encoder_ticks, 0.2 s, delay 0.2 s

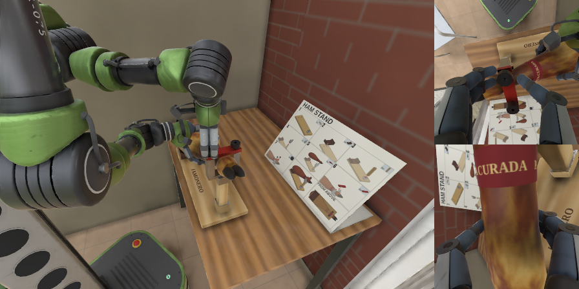R joints -43 -22 90 -96 -70 -86, 408 -205 193, 58 -51 -64, -70 8 -70, 78, tips 0 -43 145, 12 50 147, -12 56 146. L joints -73 35 62 -39 -112 -75, 302 -298 306, -1 0 -100, 74 67 0, 35, tips 0 27 145, 12 -25 146, -12 -25 147. Torso joints 825. Base. Camera -18 -585 646, 62 50 -61, 63 -78 0
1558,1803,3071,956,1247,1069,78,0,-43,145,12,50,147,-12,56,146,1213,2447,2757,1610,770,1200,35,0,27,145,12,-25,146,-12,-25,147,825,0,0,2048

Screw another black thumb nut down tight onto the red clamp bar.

1555,1798,3087,968,1246,1055,64,0,-14,139,12,19,143,-12,21,143,1211,2447,2756,1610,771,1202,21,0,21,145,12,-19,147,-12,-17,146,826,0,0,2048
